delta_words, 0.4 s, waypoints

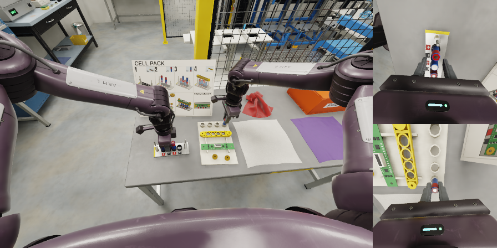R 207 563 455, 0 100 0, -11 0 99, 17. L -87 565 307, 0 100 0, -11 0 99, 40. Base. Head -6 53. Camera 624, 0 80 60, 100 0 0

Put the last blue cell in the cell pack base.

R left 13 up 71 near 11 tipleft 4 close 17 L up 74 near 1 tipaway 1 tipright 4 B500500500
